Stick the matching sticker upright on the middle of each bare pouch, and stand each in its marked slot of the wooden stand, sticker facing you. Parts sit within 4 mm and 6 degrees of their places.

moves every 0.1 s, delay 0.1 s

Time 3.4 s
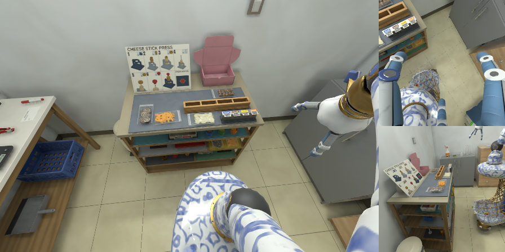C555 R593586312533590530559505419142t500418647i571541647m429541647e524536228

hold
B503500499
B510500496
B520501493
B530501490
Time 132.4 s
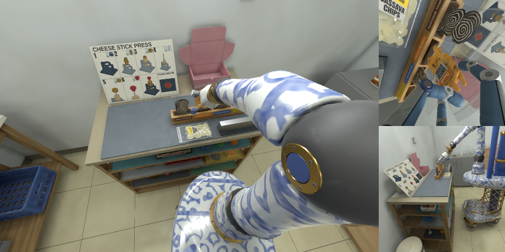C555 R515619374487575565486434573063t500529602i539522647m461522647e532529264

R499499504
hold
hold
hold
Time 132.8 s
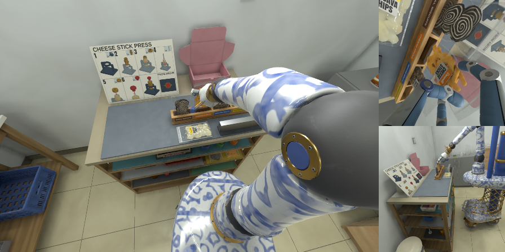C555 R515619375487574566486433573063t500529602i539522647m461522647e532529265

hold
hold
hold
hold
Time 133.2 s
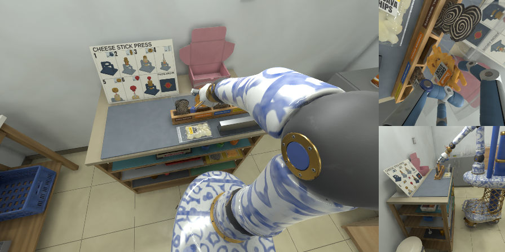C555 R515619375487574566486433573063t500529602i539522647m461522647e532529265

hold
hold
R501501499
R501503499
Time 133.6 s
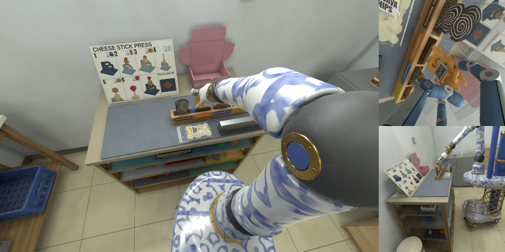C555 R515619375487574566486433573063t500529602i539522647m461522647e532529265

R502505498
R502506498
R502506498500501501500
R501504498
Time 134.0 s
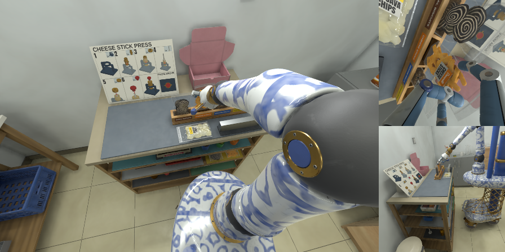C555 R516621374487574566486433573063t500529602i539522647m461522647e533529266

R500502499
hold
hold
hold
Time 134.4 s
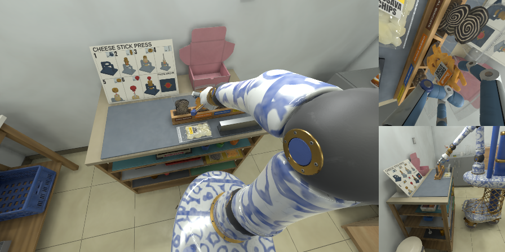C555 R516622374487574566487433573063t500529602i539522647m461522647e533529266

hold
hold
R501501500
R501504500
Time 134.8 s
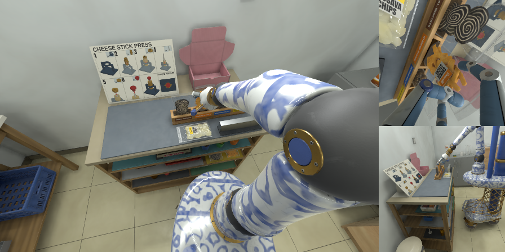C555 R516622374487574566487433573063t500529602i539522647m461522647e533529266

R500508500
R500509500500501499500
R500508500
R500505500500500500500
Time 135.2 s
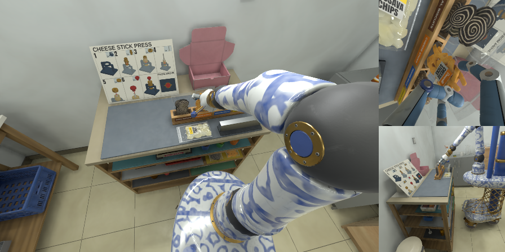C555 R516625374488574566487433573063t500529602i539522647m461522647e534529269

hold
hold
hold
hold
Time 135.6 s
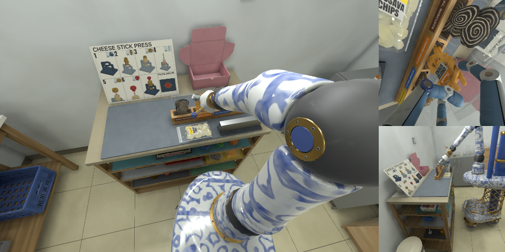C555 R516626374487574566487433573063t500529602i539522647m461522647e535529269

hold
R500503499500501500500
R499508499
R499510500500500500500e501501508
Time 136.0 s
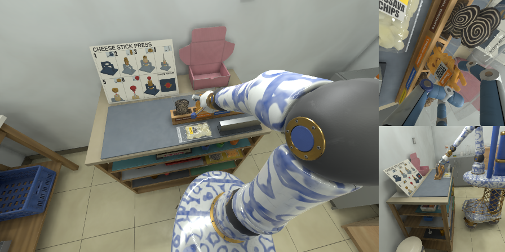C555 R516626374488574566488433573063t500529602i539522647m461522647e535529269

R498508500e500497510
R498510499500499501500e498494513
R499515499e495501510
R500509499e494501506
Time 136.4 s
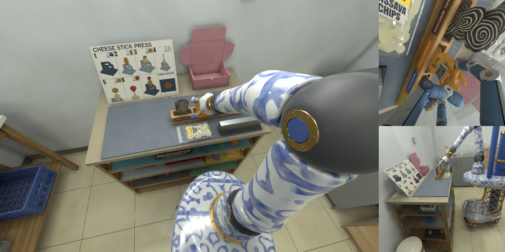C555 R516631374487574566487433573063t500529602i539522647m461522647e534529273

R501503500e497501502
R501500501
R501500503
hold
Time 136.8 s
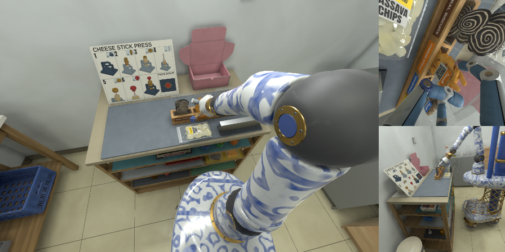C555 R516632374487574566487433573063t500529602i539522647m461522647e533530274

R500499502
R500499501
hold
hold
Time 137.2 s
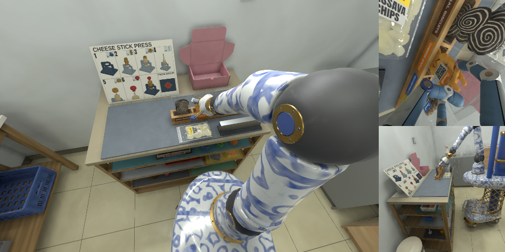C555 R516632375488574566487433573063t500529602i539522647m461522647e533530274

hold
hold
Ri514509500m486509500
hold
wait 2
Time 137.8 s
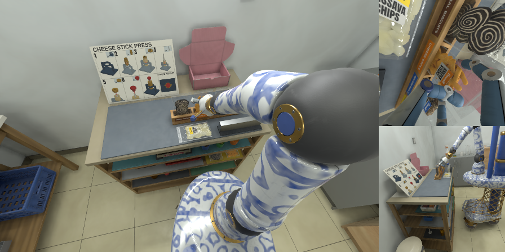C555 R516632375488574566487433573080t500529602i550529647m450529647e533530274

hold
hold
hold
hold
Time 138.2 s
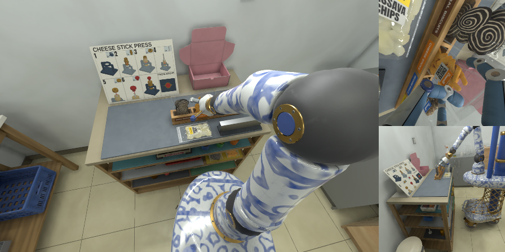C555 R516632375488574566487433573085t500529602i553531647m447531647e533530274

Rt500499499
hold
hold
Rt500500501
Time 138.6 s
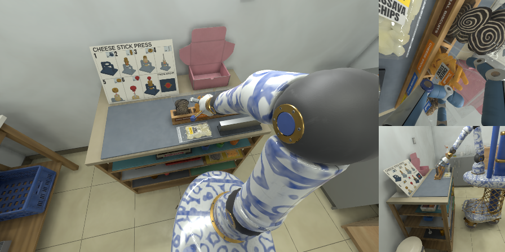C555 R516632375488574566487433573084t500528601i553531647m447531647e533530274

Rt500500501
Rt500500498
Rt500500497
hold
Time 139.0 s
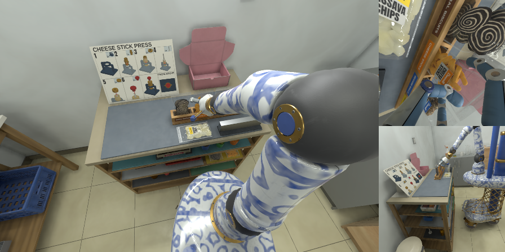C555 R516632375488574566487433573084t500528601i553531647m447531647e533530274

hold
hold
hold
Rt500500501
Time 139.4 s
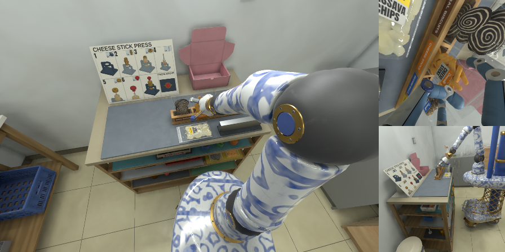C555 R516632375488574566487433573084t500528599i553531647m447531647e533530274

hold
Rt500500502
Rt500500502
hold
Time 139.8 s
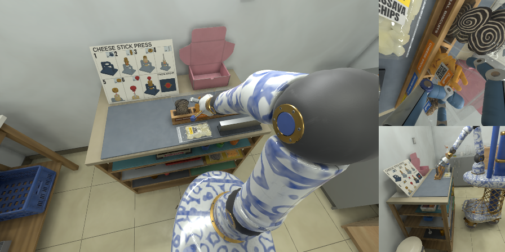C555 R516632375488574566487433573084t500528601i553531647m447531647e533530274

hold
hold
Rt500500499
Rt500500498
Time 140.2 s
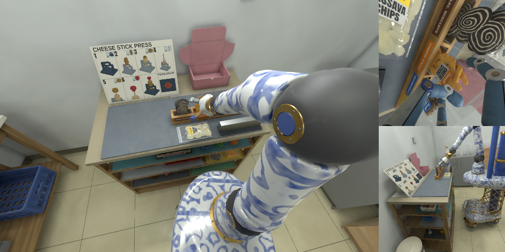C555 R516632375488574566487433573084t500528602i553531647m447531647e533530274

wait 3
Rt500500501
Rt500500502
hold
hold
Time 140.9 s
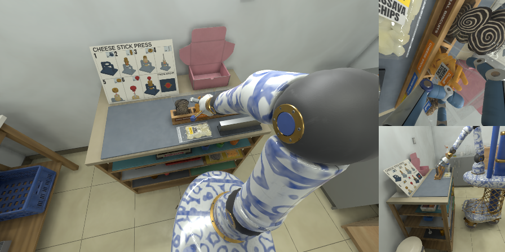C555 R516632375488574566487433573084t500528602i553531647m447531647e533530274

R502496490
R505490479498500499500t500500499
R507483466494498497500t500500498
R507478462489495494500
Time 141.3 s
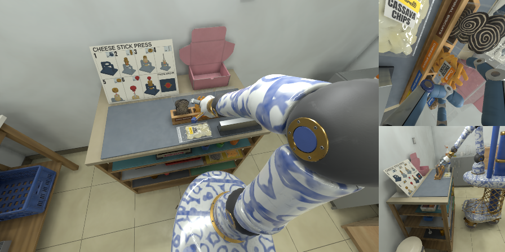C555 R518628367489576564485435575084t500528601i553531647m447531647e538529265

R503478465485486489500
R500480475484477483500t500500501
R491489483485470481500
R484496488488466482500t500500502
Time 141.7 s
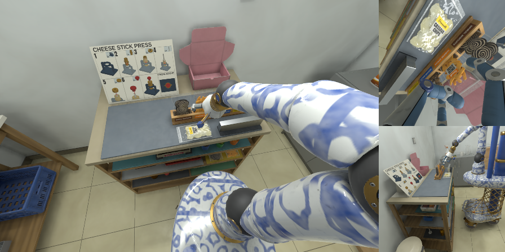C555 R517621355490589544452457576084t500528601i553531647m447531647e546529257

R480504492494464484500
R479510495499463486500
R482515497501462487500
R486519498500462488500t500500498
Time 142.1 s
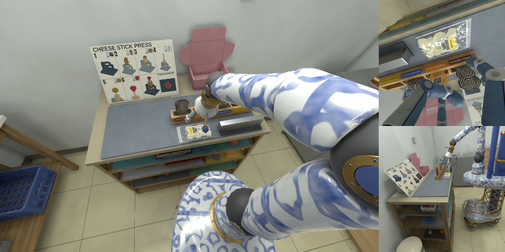C555 R510624352490593535416473547084t500528602i553531647m447531647e543529261

R491521499493464488500t500500497
R493522500487466489500
R495521502482471491500
R497519502482477494500
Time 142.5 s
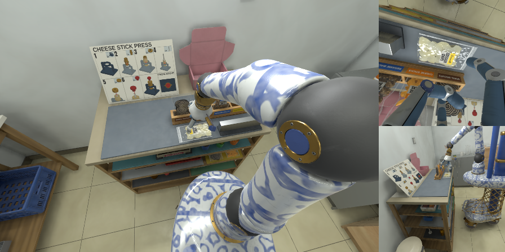C555 R506633351491598518400491501084t500528599i553531647m447531647e533529270

R499516501486484497500t500500501
R500514501491489498500
R500508500t500500502
R500503500499498500500t500500502
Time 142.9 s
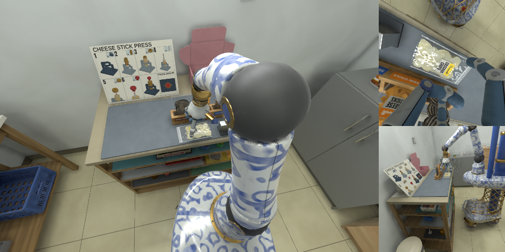C555 R505640351494600498402494481085t500528600i553531647m447531647e520534283

Rt500500502
hold
Ri505503500m495503500
Rt500500499
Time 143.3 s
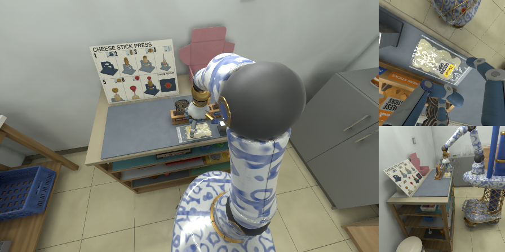C555 R505640351494600499402494481085t500528602i553531647m447531647e520533283

Rt500500498
hold
hold
hold
hold
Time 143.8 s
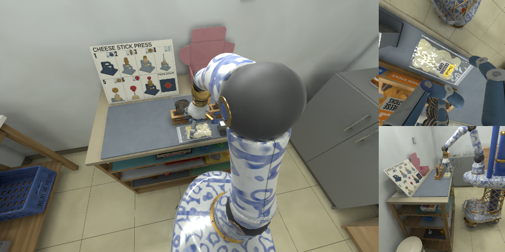C555 R505640351494600499402494481092t500528601i557534647m442533647e520533283

Rt500499498
hold
Rt500499498
Rt500499499
Rt500500499
hold
R500501500
R500509500t500500501
R500518500500499500500t500500501
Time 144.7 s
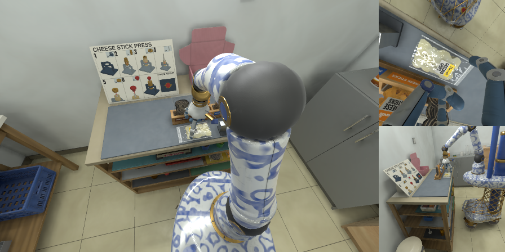C555 R505641351494600499402494481091t500527598i557534647m442533647e519534284

R500522501
R500522500501499499500t500501502
R500520500
R500517500500499500500
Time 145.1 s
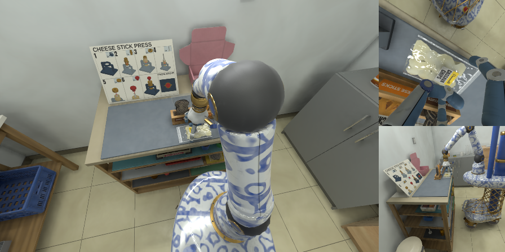C555 R505650351495600499402495480092t500528600i558534647m442533647e516536289

R500510500t500499498
hold
hold
Rt500499499
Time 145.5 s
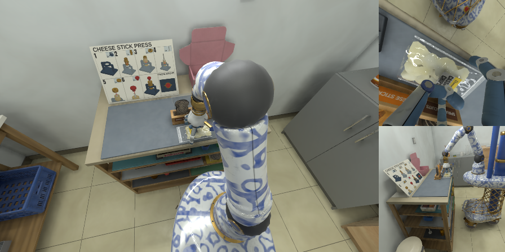C555 R505653351494600499402494479091t500527598i558534647m442533647e515537290

Rt500500499i492495500m508495500
Ri484490501m516491501
Ri484490501m516491501
Rt500500501i487492500m514492500
Ri491495499m509495499
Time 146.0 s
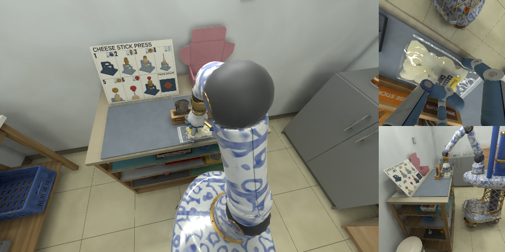C555 R505653351494600499402494479070t500527597i544525648m455526648e515537290

Rt500500502
Rt500501502
Rt500501502
Rt500501502
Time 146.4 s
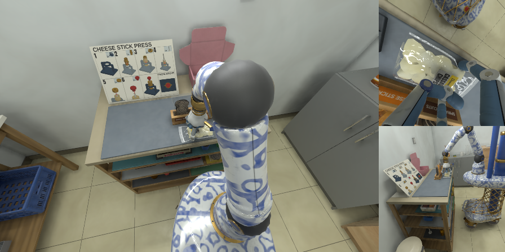C555 R505653351494600499402494479063t500528600i539522647m461522647e515537290

Rt500501502
Rt500501502
hold
hold
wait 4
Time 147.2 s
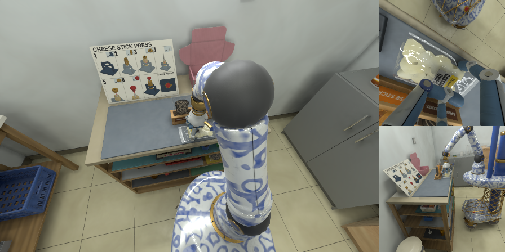C555 R505653351494600499402494479063t500529602i539522647m461522647e515537290

hold
hold
hold
hold
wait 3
